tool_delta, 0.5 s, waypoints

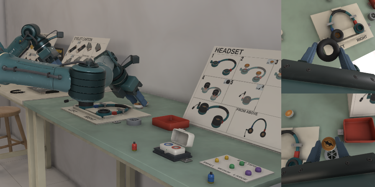R -5 273 1331, 50 71 50, 71 -1 -70, 38. L -305 206 1559, 61 79 1, 2 0 -100, 58. Camera 349, 0 18 98, 100 -1 0

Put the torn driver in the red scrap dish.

R520610526484500516498 L500500500500500500491
